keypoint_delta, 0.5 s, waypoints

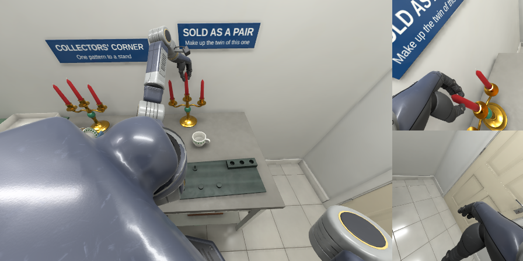R 494 471 -151, 0 100 0, 82 0 57, 96, tips 15 -12 123, 21 106 124, 4 106 125, -13 107 122, -28 104 102. L -55 348 721, 3 100 3, -55 4 -83, 10, tips 15 -32 124, 24 -57 125, 6 -55 125, -10 -43 56, -22 -42 51. Base. Head 55 46. Camera 663, 0 72 69, 100 0 0

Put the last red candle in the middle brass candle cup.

R500500500500500499500500499 L500513499504500509494501493t501493498i499505498m500502499r500500500l501501501
